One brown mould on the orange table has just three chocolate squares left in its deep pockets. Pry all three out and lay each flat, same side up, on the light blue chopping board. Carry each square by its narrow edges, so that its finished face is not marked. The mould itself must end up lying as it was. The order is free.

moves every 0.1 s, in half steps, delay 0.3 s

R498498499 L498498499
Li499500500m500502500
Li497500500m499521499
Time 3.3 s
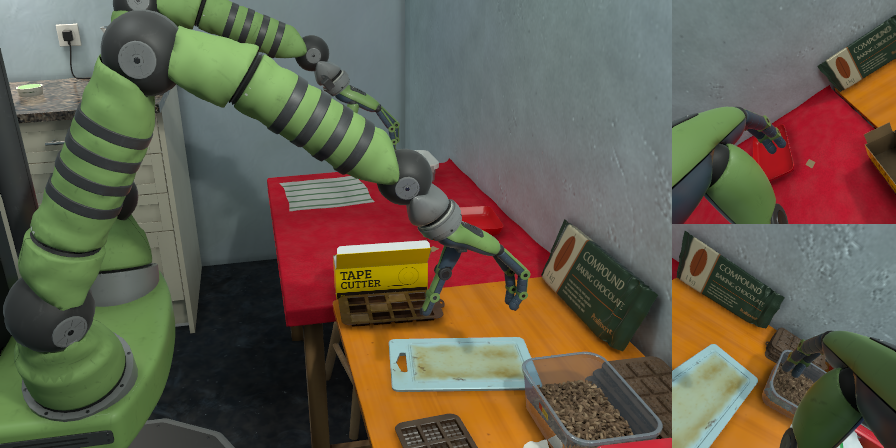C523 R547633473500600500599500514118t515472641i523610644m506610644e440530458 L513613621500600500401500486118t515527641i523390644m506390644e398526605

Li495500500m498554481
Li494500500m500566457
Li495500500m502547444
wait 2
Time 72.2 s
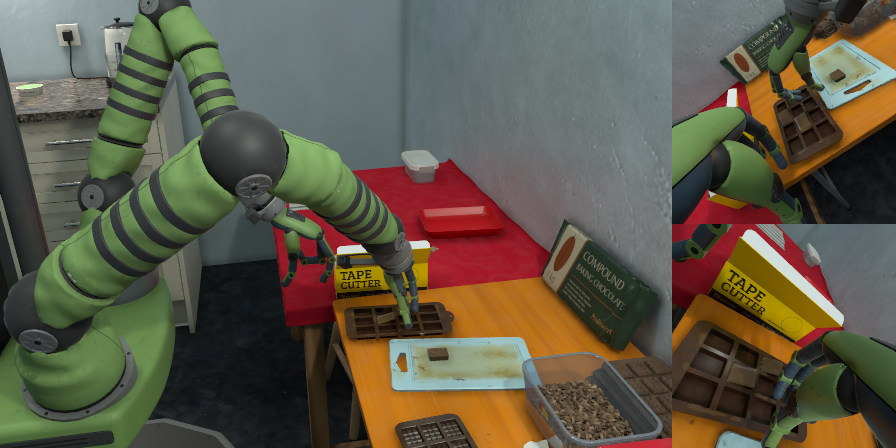C523 R528668527524597498519497598037t515515646i523566644m506567643e470557438 L478657544500600500400500492039t516498645i515421643m506466581e414528592

R494508519501500498500
hold
hold
hold
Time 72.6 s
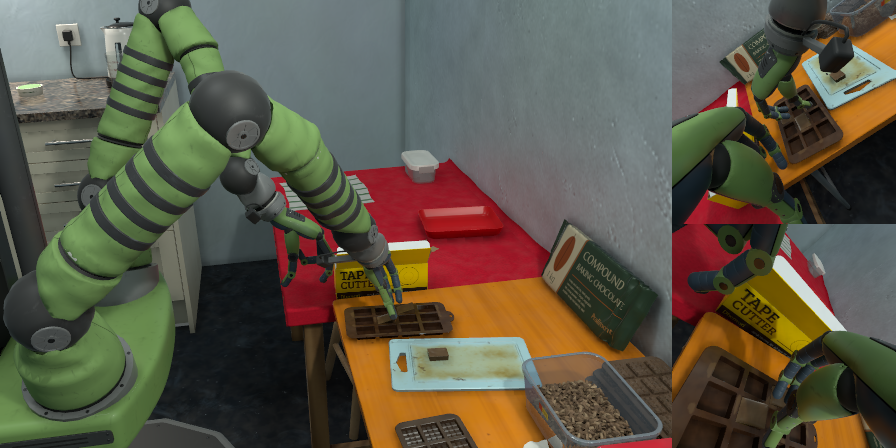C523 R522669536531595499517496599037t515515646i523567644m506567644e465549456 L478657544500600500400500492039t516498645i515421643m506466581e414528592

R498510499
R501522498
R501524498
R501516498
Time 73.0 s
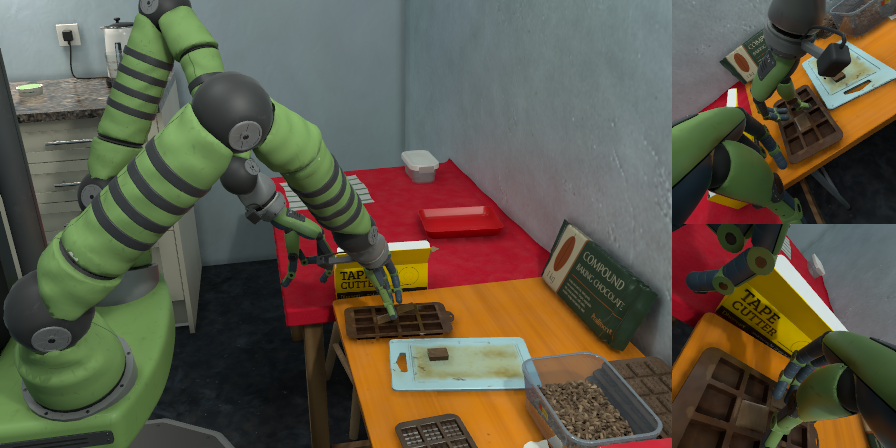C523 R523670536531595499517495599037t515515646i523567644m506567644e465549457 L478657544500600500400500492039t516498645i515421643m506466581e414528592

R498506499
hold
hold
Rt500503500i500497500m500498500
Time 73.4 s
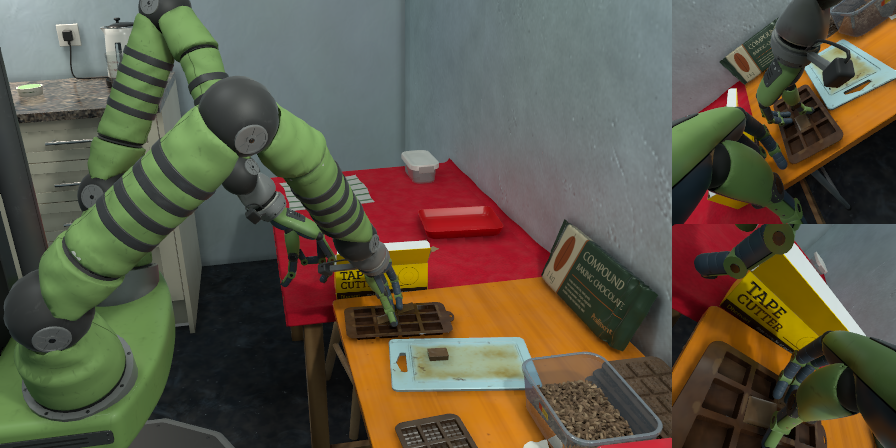C523 R523674536531595499517495599037t515515646i523567644m506567644e467551458 L478657544500600500400500492039t516498645i515421643m506466581e414528592

Rt500505500i500495500m500495500
Rt500505500i500495500
Rt500499500i500495500m500495500
Rt500498500i500499500m500495500
Rm500495500
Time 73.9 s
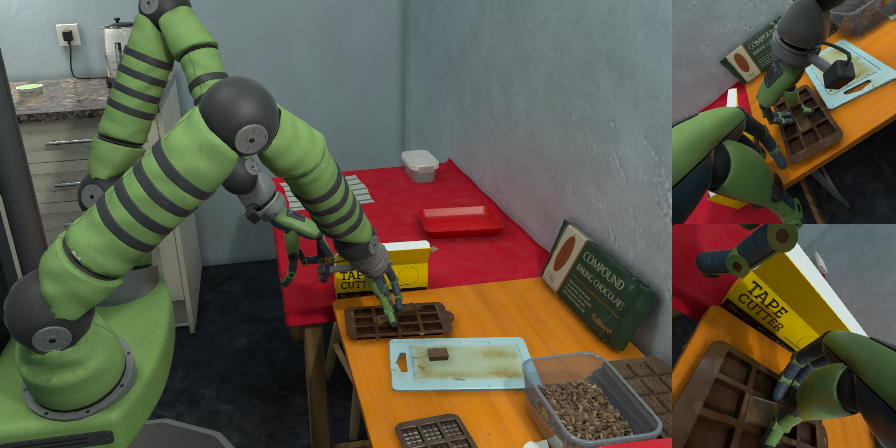C523 R523674536531595499517495599032t515518647i523564644m506564644e467551458 L478657544500600500400500492039t516498645i515421643m506466581e414528592

Rm500495500
Ri500501500m500495500
Rm500495500
Rm500495500
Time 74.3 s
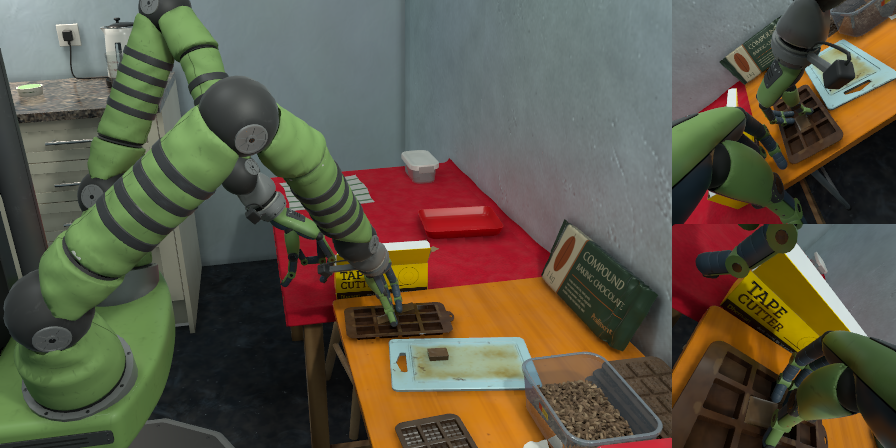C523 R523674536531595499517495599028t515517647i523562644m506558644e467551459 L478657544500600500400500492039t516498645i515421643m506466581e414528592

Rm500495500
Rm500495500
Rm500495500
Rt500503500i499497499m500500499
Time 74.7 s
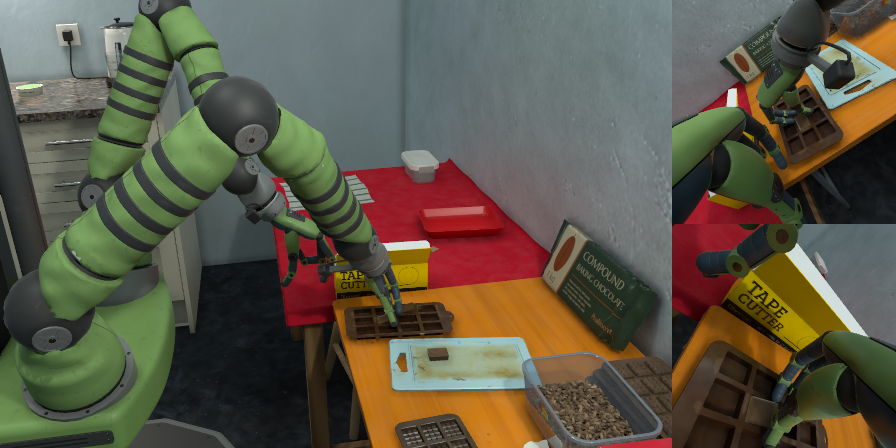C523 R523674536531595499517495599025t515517647i523563644m506551644e467551458 L478657544500600500400500492039t516498645i515421643m506466581e414528592

Rt501505500i499496499m500501499
hold
hold
hold
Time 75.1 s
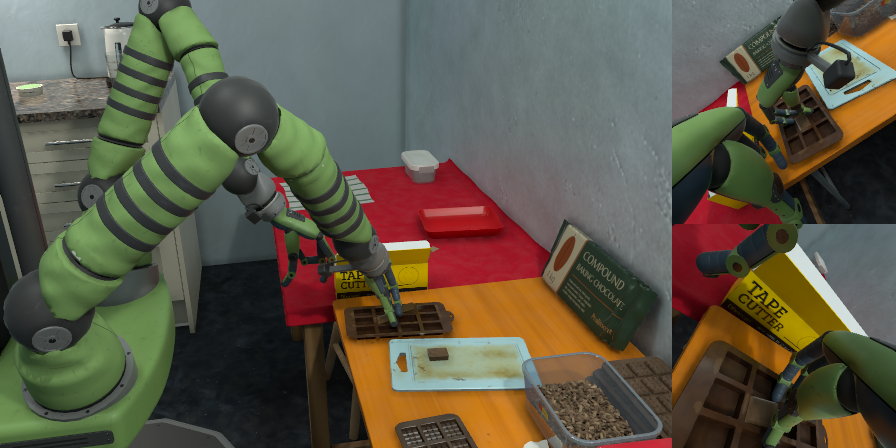C523 R523674536531595499517495599021t515518647i523562644m506546643e467551458 L478657544500600500400500492039t516498645i515421643m506466581e414528592

hold
R500496500
R503494499
R506492501
R511492500t500503500i500496499m500499500
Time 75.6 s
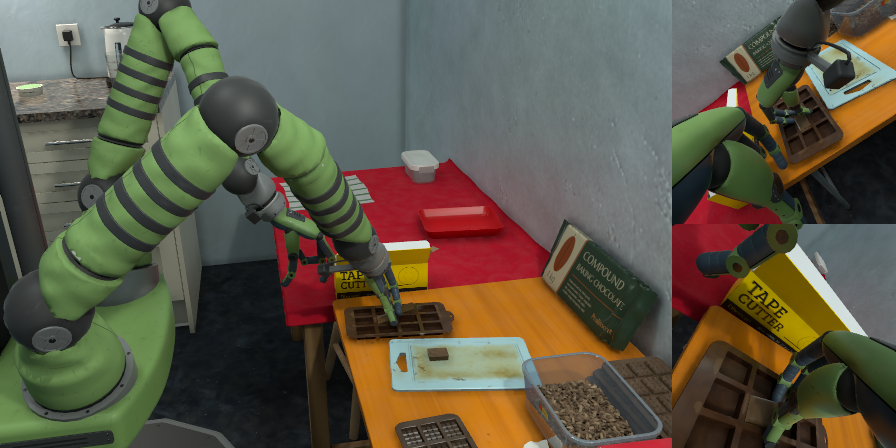C523 R523674536531595499517496599019t515520647i523562644m506547643e467551459 L478657544500600500400500492039t516498645i515421643m506466581e414528592

R513494501
R513494499t500502500i500498499
R509496499t500501500i499500500
Rt500499500i500501500m500501500
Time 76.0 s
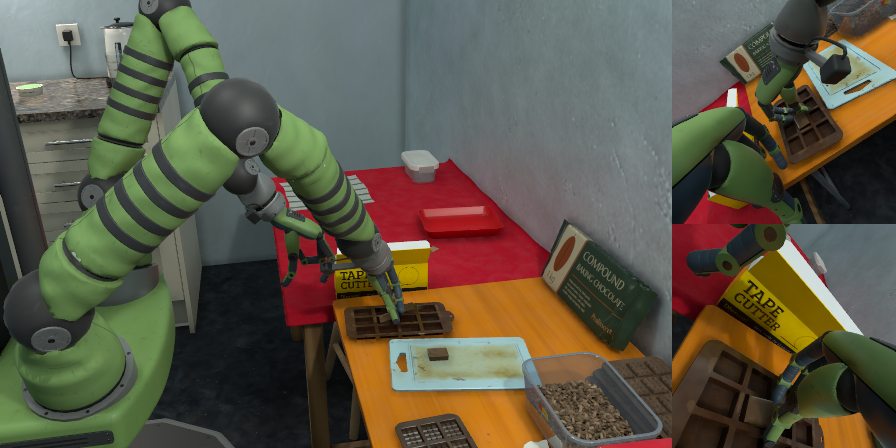C523 R524673536531595499517496599018t515521647i523560644m506547643e467552457 L478657544500600500400500492039t516498645i515421643m506466581e414528592

Rt500498500i500502500m500503500
Rt500497500i500503500m500503500
Rt500496500i500503500m500504500
Rt500493500i500506500m500511501
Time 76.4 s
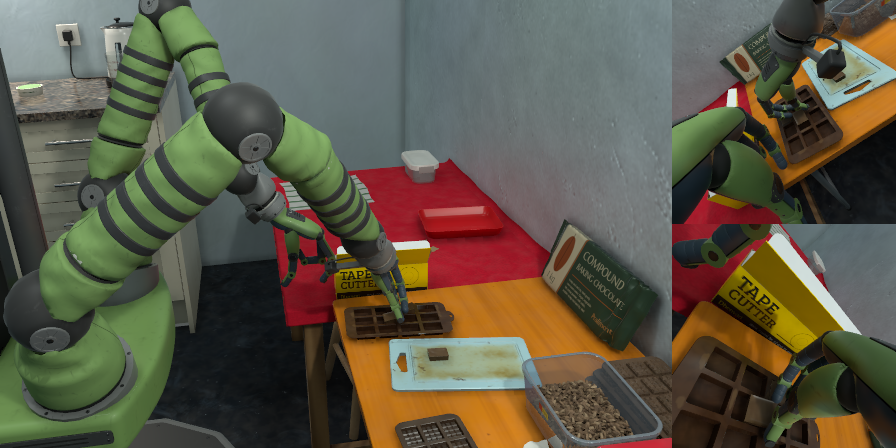C523 R526672536531595499517495599018t515521647i523561644m506547643e468553456 L478657544500600500400500492039t516498645i515421643m506466581e414528592

Rt500496500i500503500m500515501
Rt500499500i500501500
Rt500502500i500498500
R497498501499500497500m500502500
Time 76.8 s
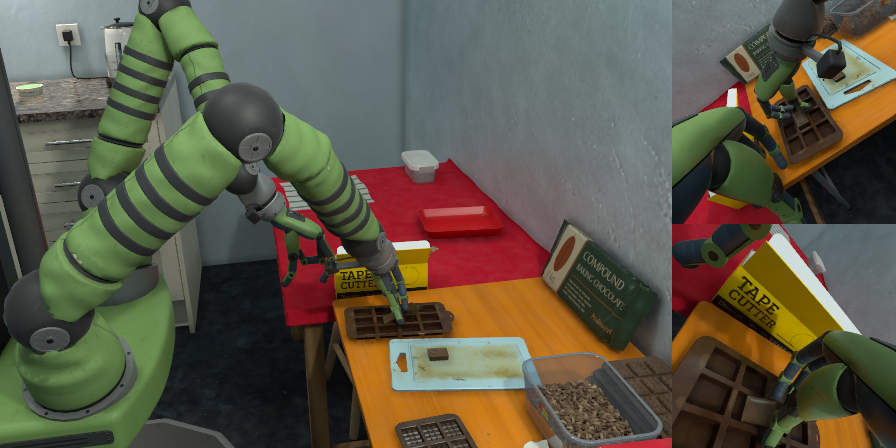C523 R526672536531595499517495599032t515515647i523567644m506557643e468553456 L478657544500600500400500492039t516498645i515421643m506466581e414528592

R493502501500500489500t500501500
R487506501502500481500
R483508499502500475500
R487506499500500474500
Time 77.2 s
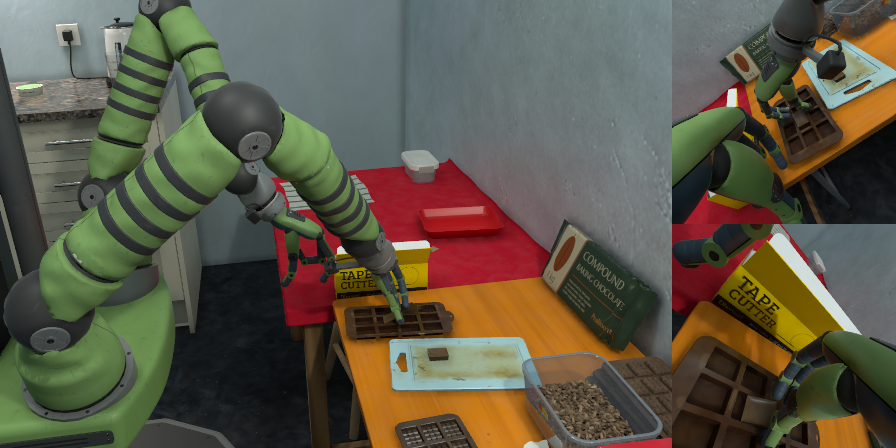C523 R526672536532595499516496599034t515516647i523565644m506565644e468553456 L478657544500600500400500492039t516498645i515421643m506466581e414528592

R492502499499500482500
hold
hold
R498500499
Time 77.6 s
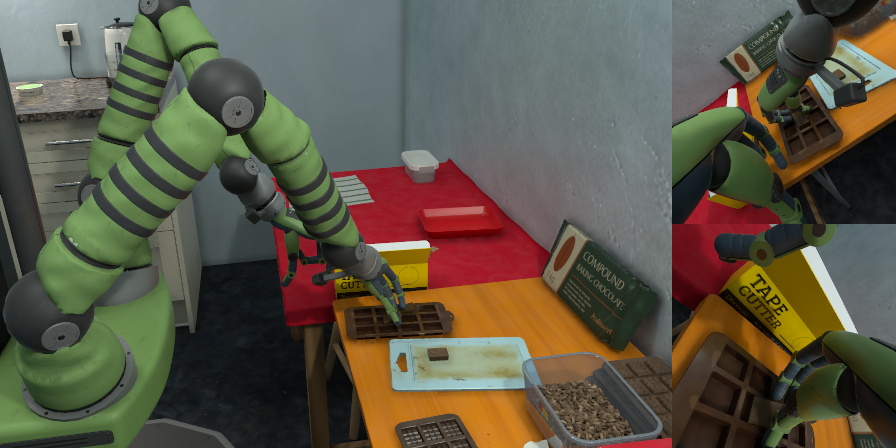C523 R524674536545589500515492599034t515516647i523565644m506565644e461547470 L478657544500600500400500492039t516498645i515421643m506466581e414528592

hold
Rt500503500i500497500m500497500
Rt500505500i500495500m500495500
Ri500495500m500495500
Rt501500500i500495500m500495500
Ri500499500m500495500
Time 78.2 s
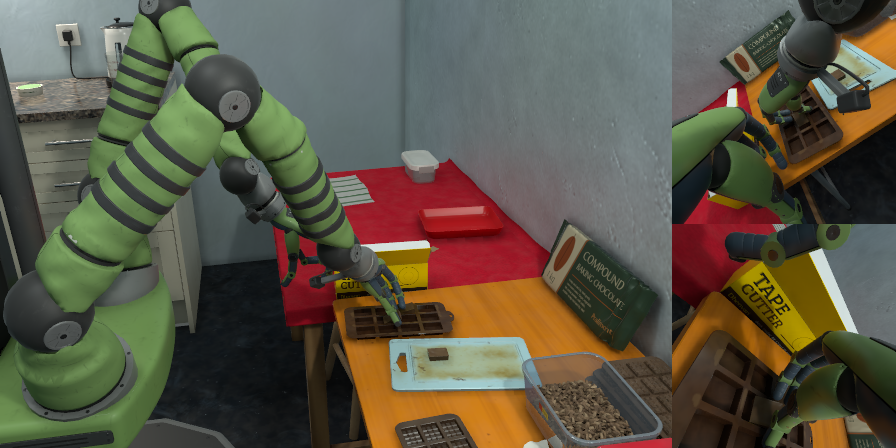C523 R524674536547588500515492599033t514517647i523564644m506565644e460546473 L478657544500600500400500492039t516498645i515421643m506466581e414528592

Rm500495500
Rm500495500
Rm500495500
Rm500495500
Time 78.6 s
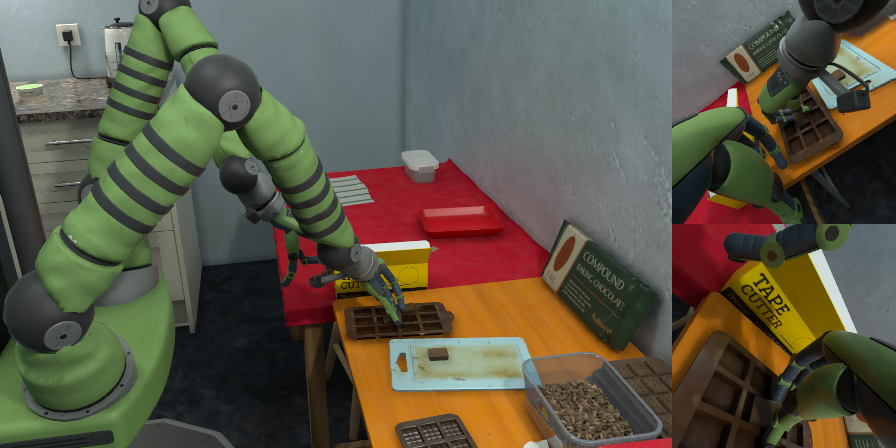C523 R524674536547588500515492599026t515518647i523561644m506558644e460546473 L478657544500600500400500492039t516498645i515421643m506466581e414528592

Rm500495500
Rm500495500
Rm500495500
Rt500504500i500497499m500500499
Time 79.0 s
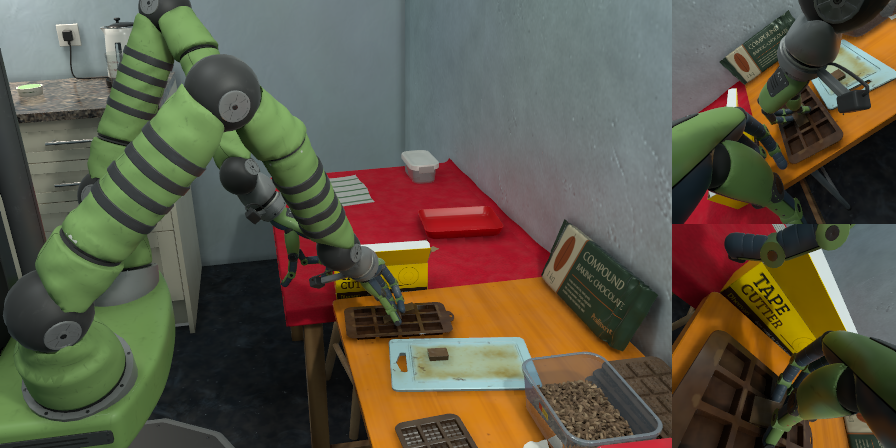C523 R524674536547588500515492599023t515518647i523561644m506551644e460546473 L478657544500600500400500492039t516498645i515421643m506466581e414528592

Rt500506501i500496499m500501499
Ri500495499m500500499
Rt501505500
hold
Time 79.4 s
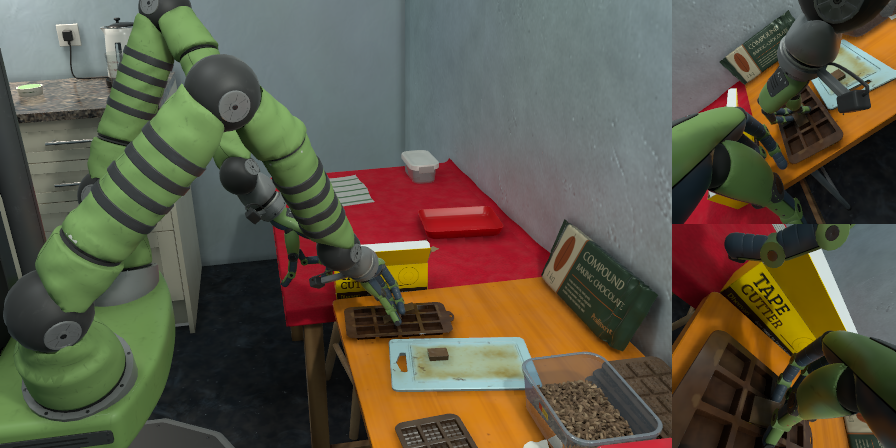C523 R524674536547588500515492599020t515519647i523561644m506547644e460546473 L478657544500600500400500492039t516498645i515421643m506466581e414528592

R502494501501500509500i499496499
R504486500500500520500
R507480499500500526500t501503501i499497499
R509478495499500528500
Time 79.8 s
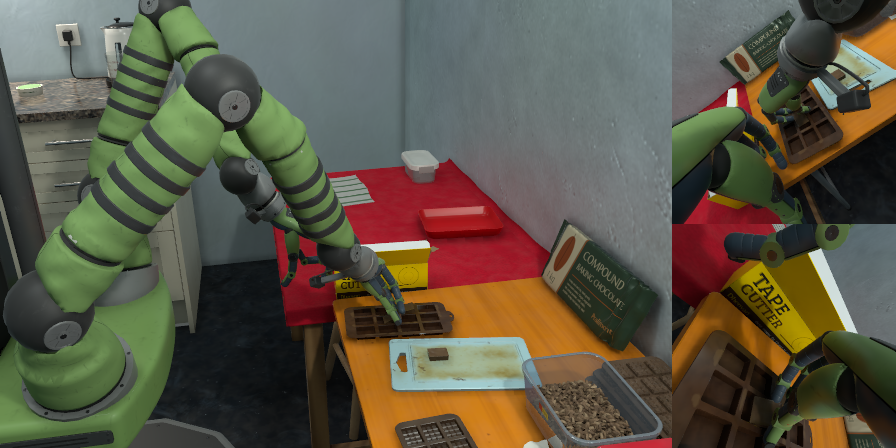C523 R524674536547588500515492598019t515520647i523560644m506547643e460546473 L478657544500600500400500492039t516498645i515421643m506466581e414528592

R514478488499500528500t500503500
R536482467499502523500
R557488444501504518500t500504500
R571494430502506516500t500505500i500496498
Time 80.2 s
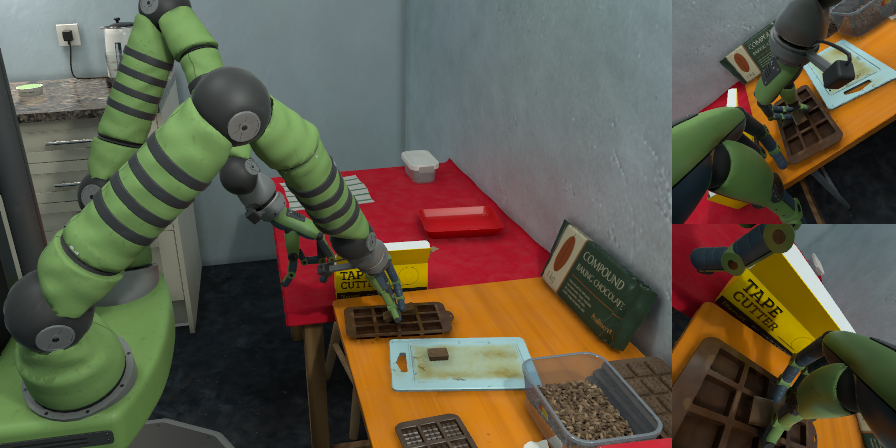C523 R524672536534594499516495599019t515520647i523560644m506547643e465550460 L478657544500600500400500492039t516498645i515421643m506466581e414528592

R573498427502506516500t500503500i500496499
R573498427500506515500
R572500429501506513500t501503500
R574498429501506513500
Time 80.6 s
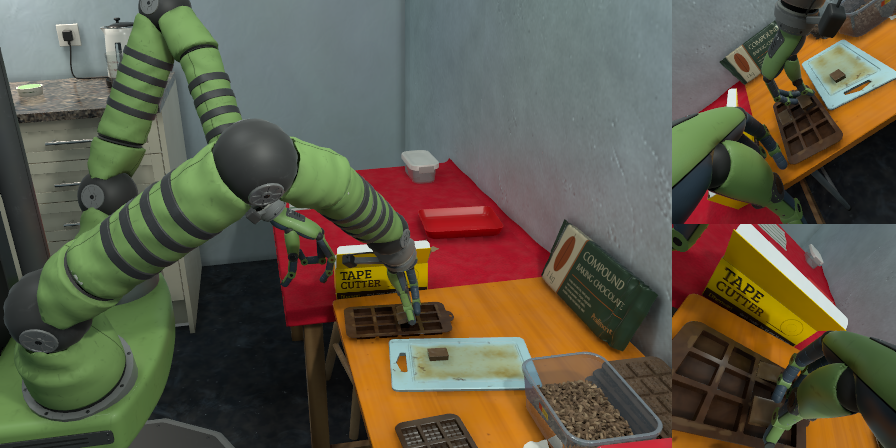C523 R533670528521598498519498598019t515520647i523560644m506547643e474563438 L478657544500600500400500492039t516498645i515421643m506466581e414528592

R571502430501506513500
R564512436501504509500
R551524446e517556481
R532526466t500504500e514544488
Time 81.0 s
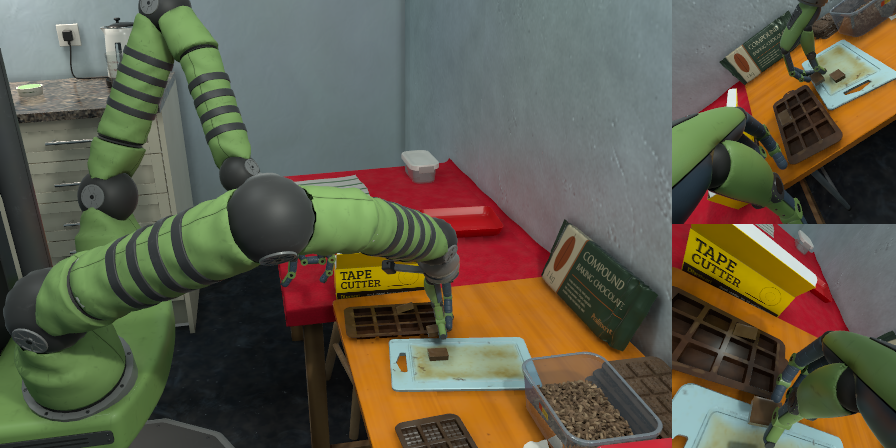C523 R547670514511599498523500597019t515520647i523560644m506547643e478576426 L478657544500600500400500492039t516498645i515421643m506466581e414528592

R513520486t500503500
R501512498
R497506501
hold
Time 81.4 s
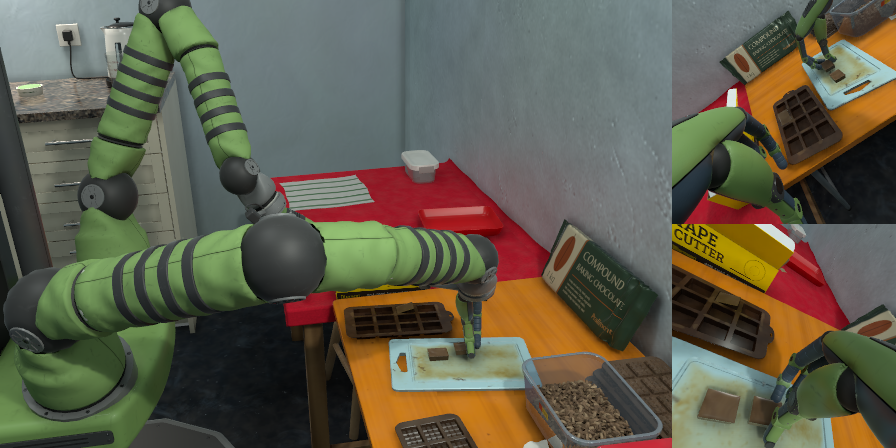C523 R557673504507600498525500597018t515520647i524560644m506547643e481586422 L479657544500600500400500492039t516498645i515421643m506466581e414528592

hold
Rt501502500i499497499
Rt500501500i500499500
Rt500499500i500501500m500501500
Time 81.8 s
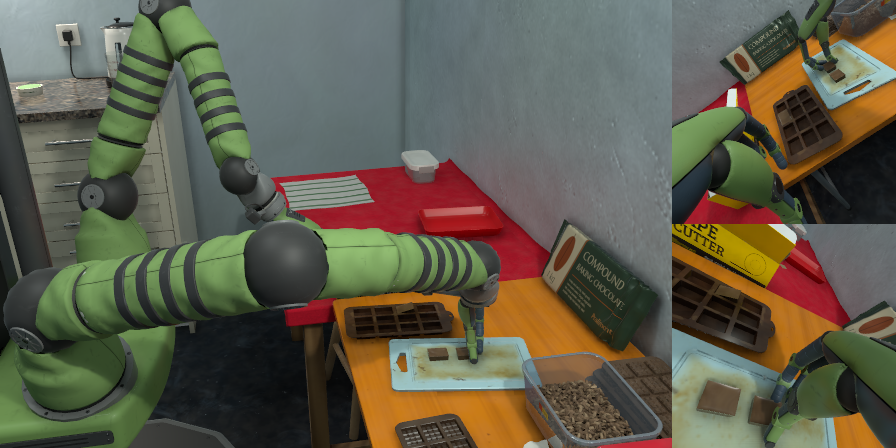C523 R557675504507600498525500597018t515521647i524560644m506547643e482587422 L478657544500600500400500492039t516498645i515421643m506466581e414528592

Rt500498500i500501500m500502500
R500500500t500498500i500502500m500503500
Rt500497500i500503500m500503500
Rt500494500i500506500m500507500
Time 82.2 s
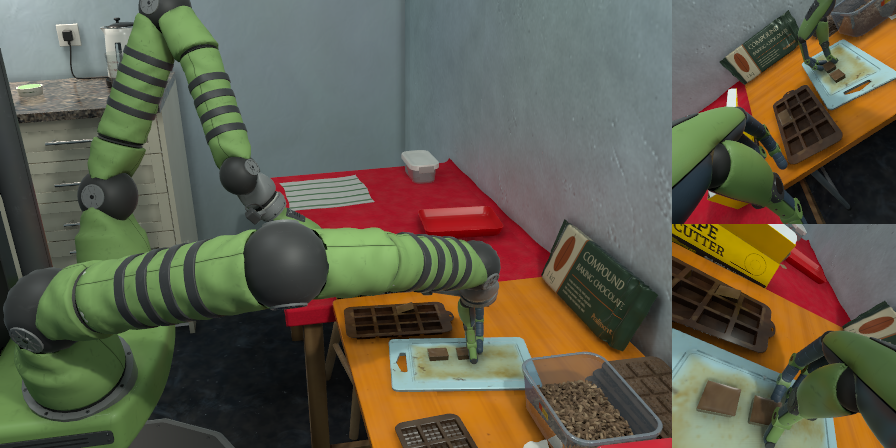C523 R557675504507600498525500597019t514520647i524561645m506547643e482587422 L478657544500600500400500492039t516498645i515421643m506466581e414528592

Rt500491499i500508499m500514500
Rt501491499m500514500
hold
R498496499t501495499i500497500
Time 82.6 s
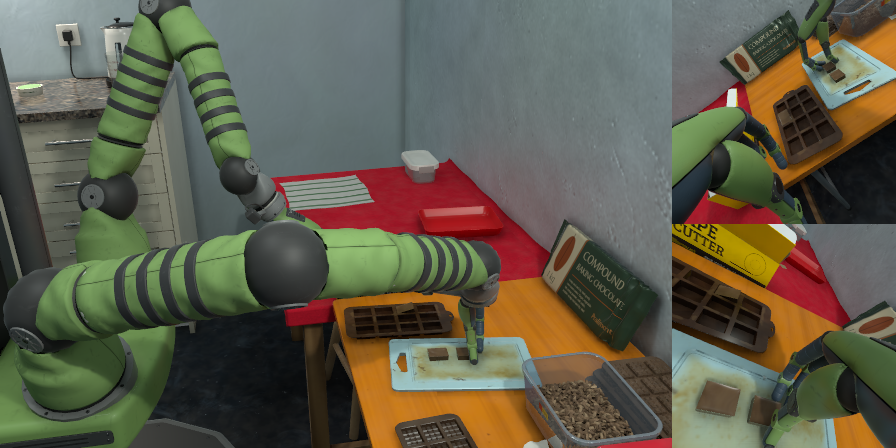C523 R557675504507600498525500597027t514517647i523564644m506552643e482587422 L478657544500600500400500492039t516498645i515421643m506466581e414528592

R497488501t500496500
R495478507t500497500
R480460533t500501500
R462450562t500505500
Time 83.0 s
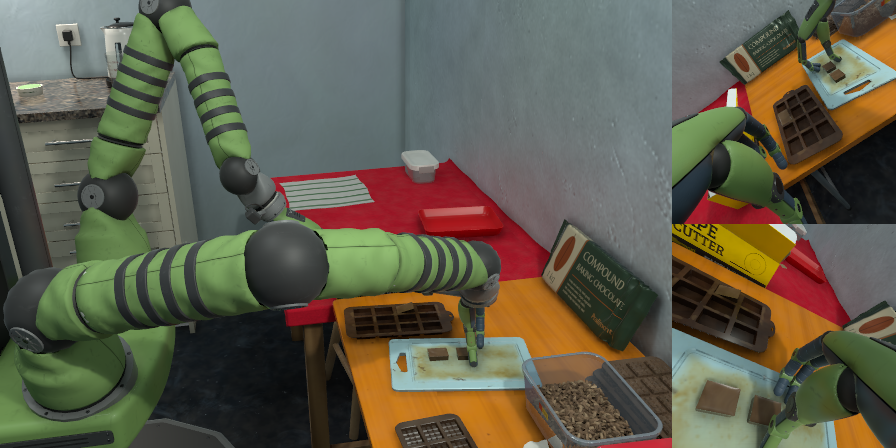C523 R557675504507600498525501597043t515510646i523569643m506566643e482587422 L478657544500600500400500492039t516498645i515421643m506466581e414528592

R449462583499498493500t500507500
R446482586499496487500
R444498585499494482500
R445502583502494481500
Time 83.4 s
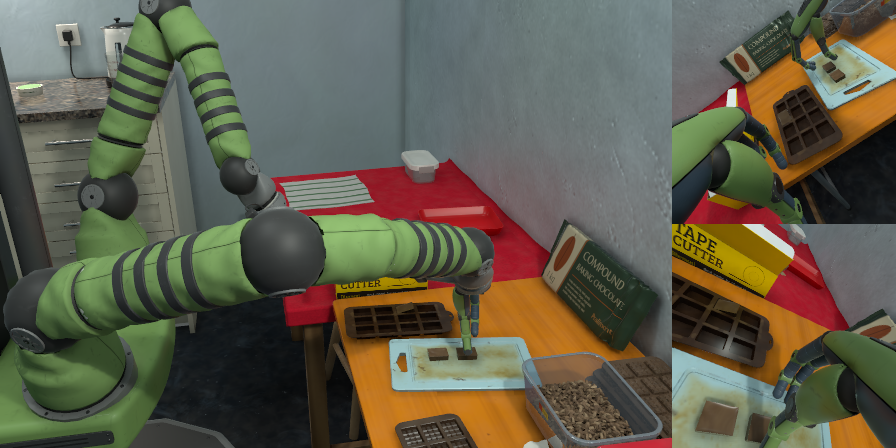C523 R554669509507600498525500597042t515510646i523567643m506566643e481582424 L478657544500600500400500492039t516498645i515421643m506466581e414528592

R445500583502494481500
R445502583500494480500
R444502585500494480500
R448502580499494482500
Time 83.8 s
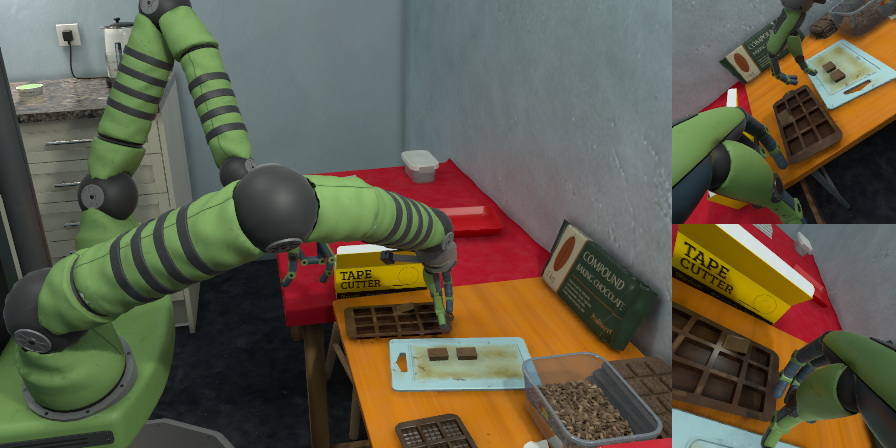C523 R545668525517599498522499598036t515516647i523567643m506566643e479572434 L478657544500600500400500492039t516498645i515421643m506466581e414528592

R463506560500496489500
R483508540
R495508517
R497502507
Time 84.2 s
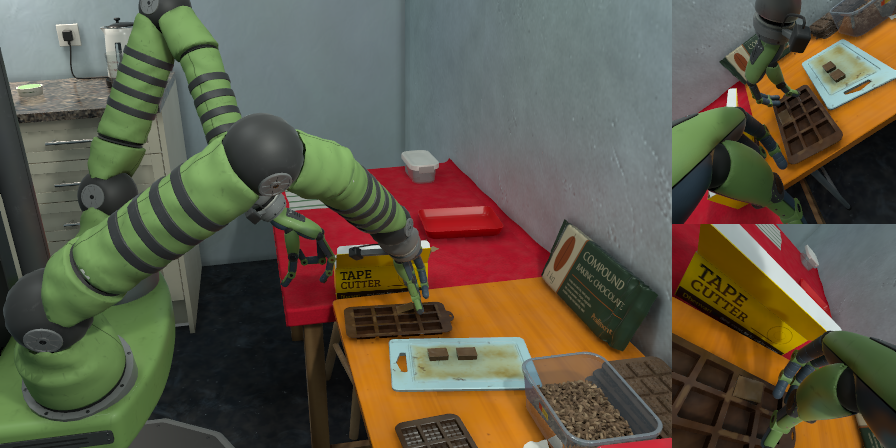C523 R535668540529596499518496598036t515516647i523567643m506566643e474560452 L478657544500600500400500492039t516498645i515421643m506466581e414528592

hold
R498498499
hold
R500500500
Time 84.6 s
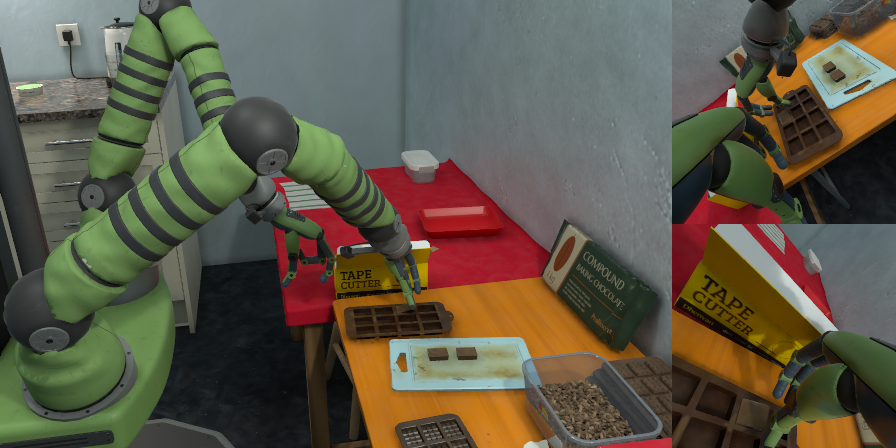C523 R533670545531595499517496598036t515516647i523567643m506566643e472558459 L478657544500600500400500492039t516498645i515421643m506466581e414528592

R500510500
R502522501
R500524500
R500516500
R498506499
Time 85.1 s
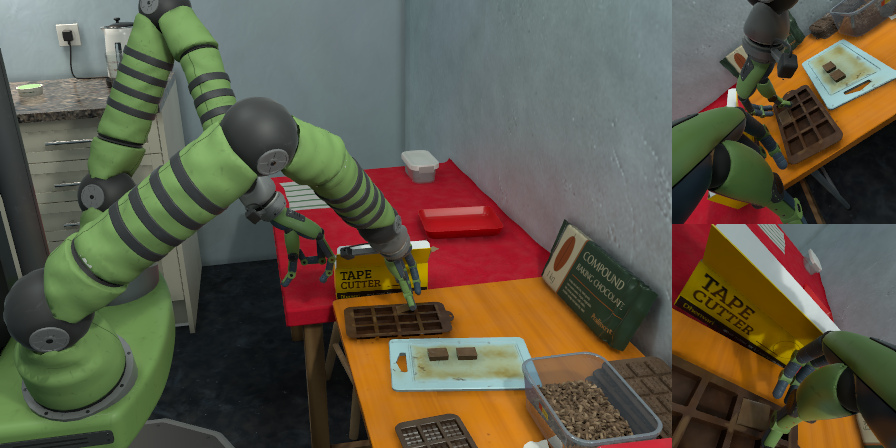C523 R533671545531595499517496598036t515516647i523567643m506566643e473558459 L478657544500600500400500492039t516498645i515421643m506466581e414528592

hold
hold
Rt499503500i500498500m500498500
Rt499505500i500496500m500496500
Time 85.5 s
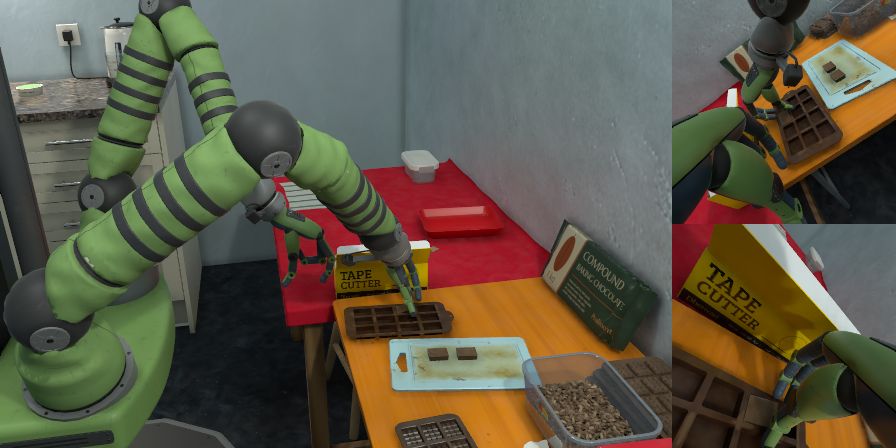C523 R534674545531595499517496598036t515516647i523567643m506566643e474560461 L478657544500600500400500492039t516498645i515421643m506466581e414528592

Rt500505500i500496500
Rt500499500i500501500m500496500
Rt500498500m500496501
Rm500496501
Rm500495500
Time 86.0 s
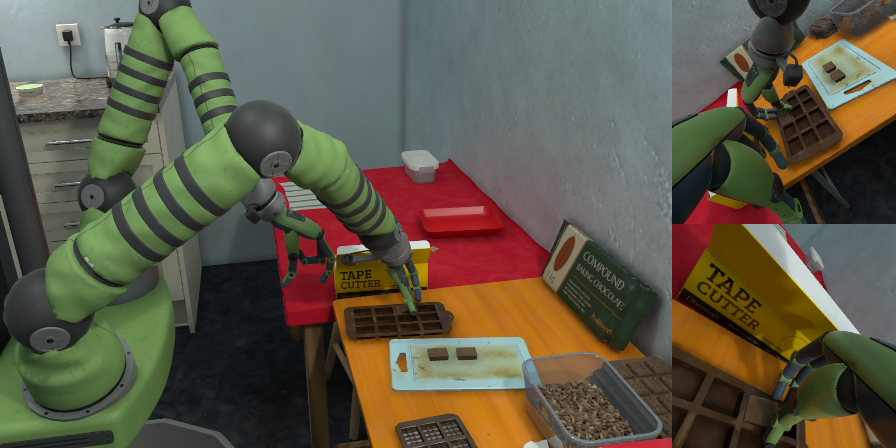C523 R534674545531595499517495598030t515519647i524566644m506562643e473560461 L478657544500600500400500492039t516498645i515421643m506466581e414528592

Rm500494500
Rm500495500
Rm500495500
Rm500494500
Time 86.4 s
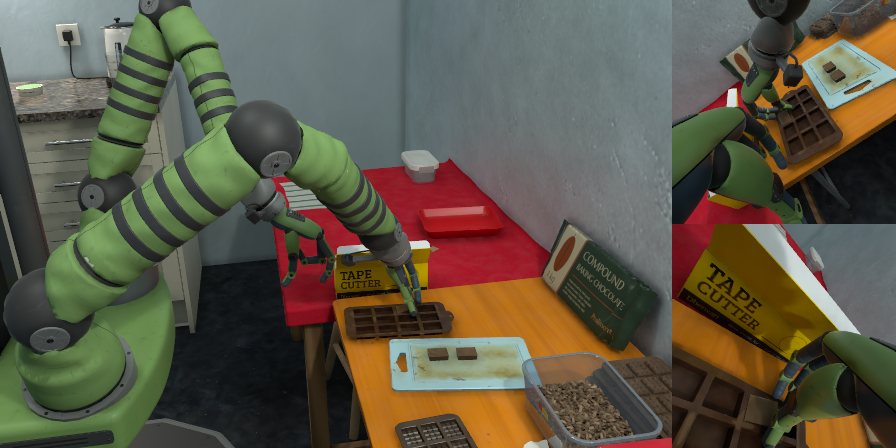C523 R534674545531595499517496598029t515518647i524567644m506556644e474560461 L478657544500600500400500492039t516498645i515421643m506466581e414528592

Rm500495500
Rm500494500
Rt500504500i499497499m500500499
Rm500501499
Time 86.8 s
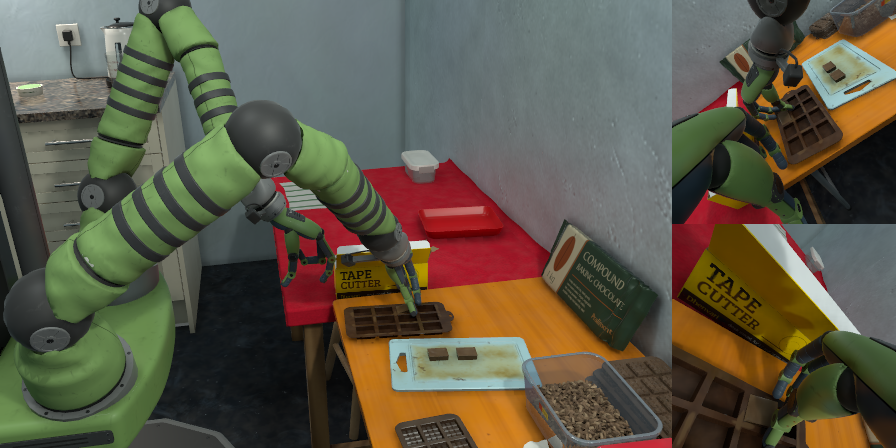C523 R534674545531595499517496598025t515518647i524567644m506549644e474560461 L478657544500600500400500492039t516498645i515421643m506466581e414528592

Rt500505500m500501499
Ri500497500
hold
hold
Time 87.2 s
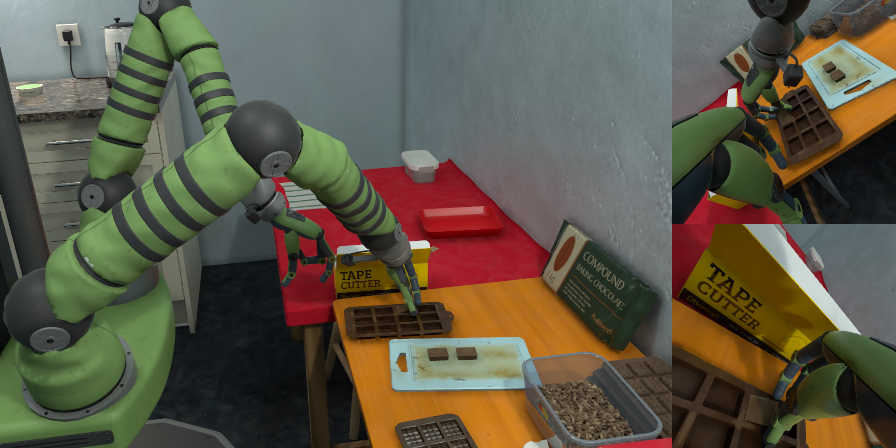C523 R534674545531595499517496598022t514520647i523566643m506547643e474560461 L478657544500600500400500492039t516498645i515421643m506466581e414528592

R500498500
R502496501
R506494501
R511492500t501503500i500497499m500498500
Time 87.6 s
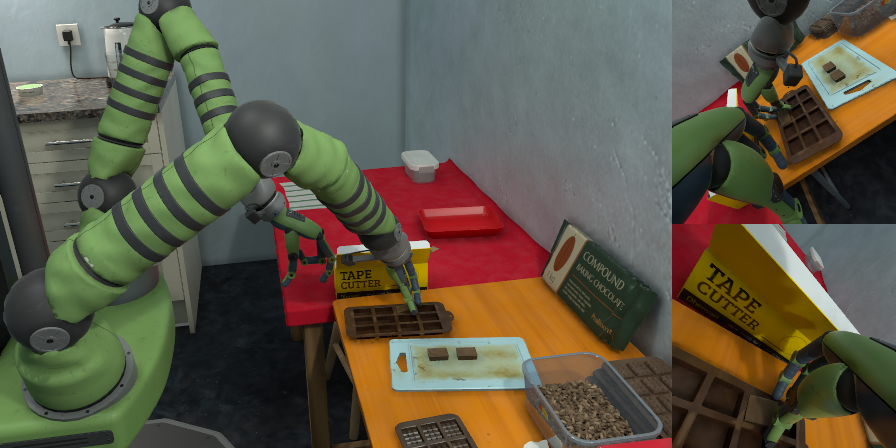C523 R534674545531595499517496598020t514521647i523566644m506547643e473560461 L478657544500600500400500492039t516498645i515421643m506466581e414528592

R513492499i500497499
R513492499
Rt500499500i500499500m500504501
Rt500496500i500501500m500514501
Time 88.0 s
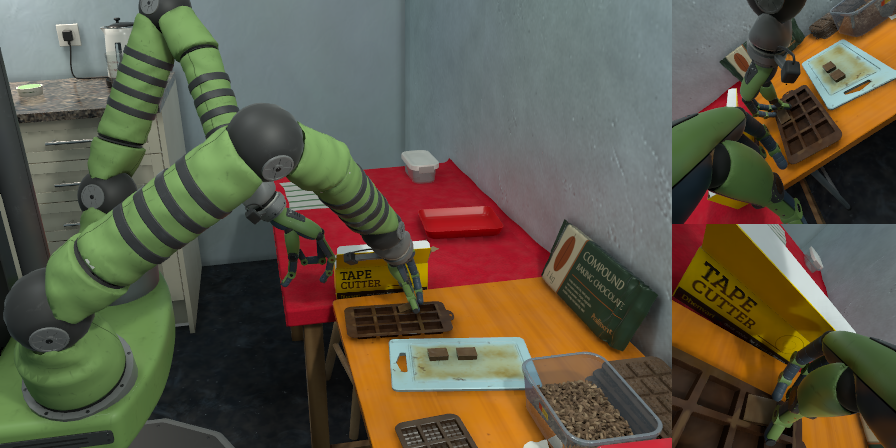C523 R535673546531595499517496598017t515523647i523563643m506546643e474560460 L478657544500600500400500492039t516498645i515421643m506466581e414528592

Rt500493500i500502501m500518501
Ri500502501m500514500
hold
hold
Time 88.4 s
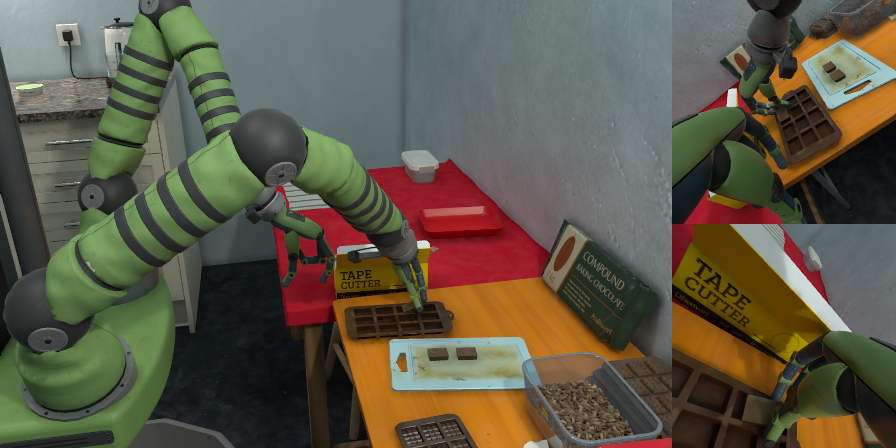C523 R537672546531595499517496599024t515521647i523563643m506555644e475562458 L478657544500600500400500492039t516498645i515421643m506466581e414528592

hold
R498500499499500497500
R493504501500500489500
R486508503502500481500
R484506502502500475500
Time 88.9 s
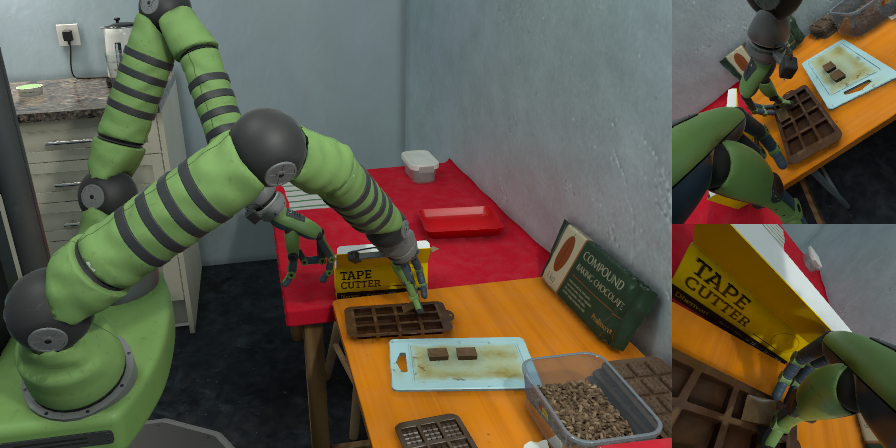C523 R537672546531595499517496598034t515516647i523565644m506565644e475562458 L478657544500600500400500492039t516498645i515421643m506466581e414528592

R487504499500500474500
R493502497499500482500
Ri500501499
hold
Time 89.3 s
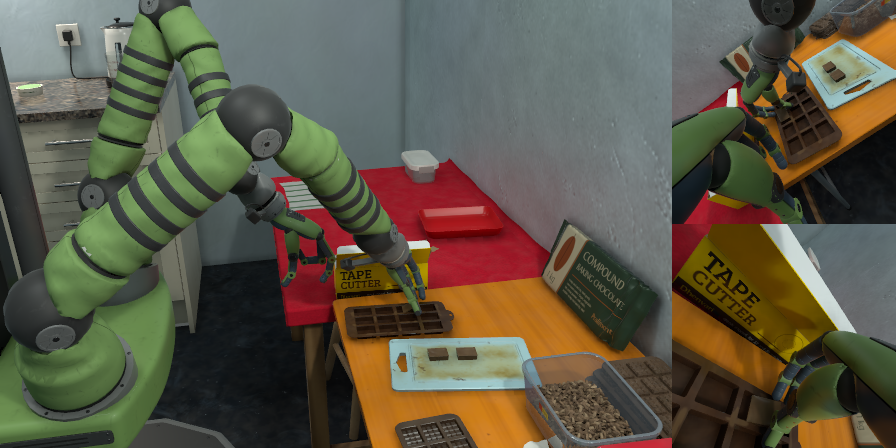C523 R536674546540592500516493598034t515516646i523565644m506565644e468555471 L478657544500600500400500492039t516498645i515421643m506466581e414528592

hold
hold
R497500501t500505500i500496501m500495500
R497498503
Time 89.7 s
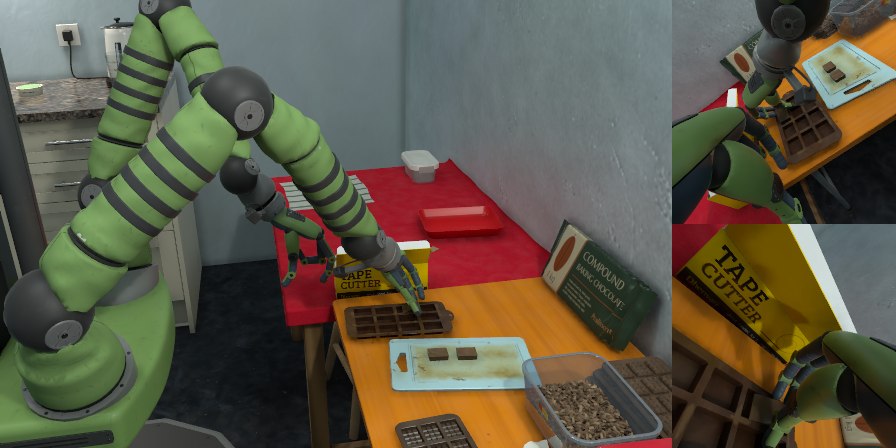C523 R535674546547588500515492598034t515516647i523566643m506565644e463552480 L478657544500600500400500492039t516498645i515421643m506466581e414528592

Rt501505500i500495500m500495500
R497500501t501500500i500494500m500495500
Ri500494500m500495500
Ri500499499m500495500
R500496500500498511500m500495500
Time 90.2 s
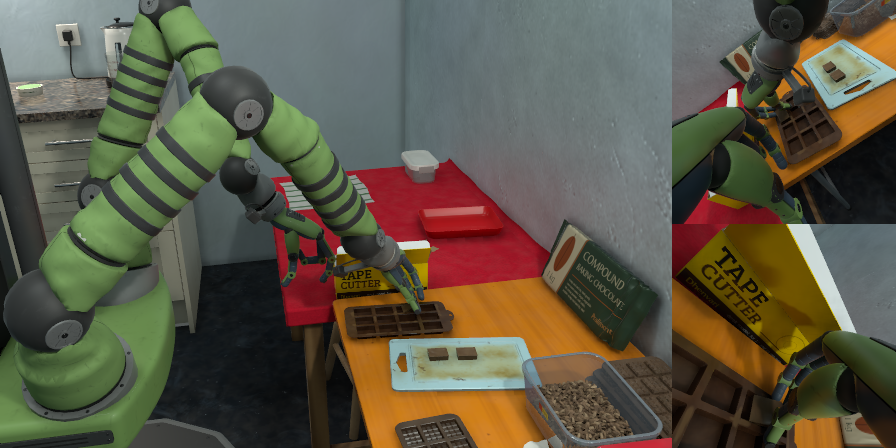C523 R535674546547588500515492598026t514520647i523563644m506560644e463552480 L478657544500600500400500492039t516498645i515421643m506466581e414528592

R504490500498498519500m500495500
R510484498499498523500m500495500
R511478496499500523500m500495500
R510476491501500524500m500495500
